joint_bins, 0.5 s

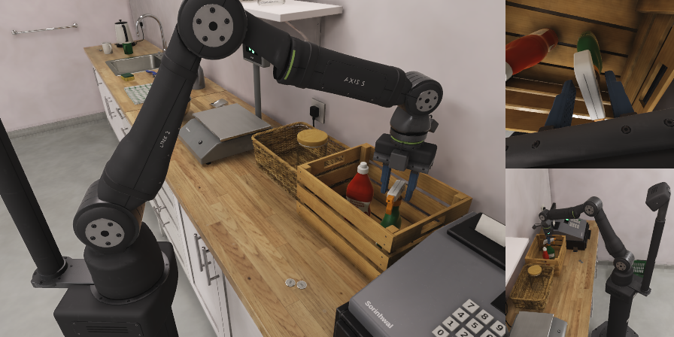R joints -11 39 70 0 72 -46, 618 117 169, 0 0 -100, 84 -54 0, 42. Camera 357 -546 630, -7 86 -51, 100 6 -5

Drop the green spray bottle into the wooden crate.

132 102 130 128 151 124 234
